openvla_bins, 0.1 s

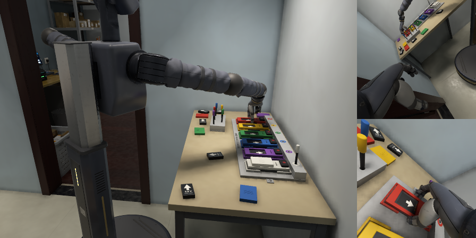R 416 1 1427, 4 94 33, 14 -34 93, 52, tips 15 10 125, 24 77 126, 6 77 125, -10 43 56, -22 42 51. L -364 -183 1574, 1 94 35, -97 -7 21, 79, tips 15 0 125, 23 -94 126, 6 -94 126, -10 -40 66, -21 -39 60. Base. Camera 1346, -1 -94 -34

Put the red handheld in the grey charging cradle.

128 128 128 128 128 128 98 127 115 132 129 135 130 128 135 130 128 128 128 128 128 128 128 128 128 128 128 128 210 128 128 128 128 128 128 128 128 128 128 128 128 128 128 128 128 128 128
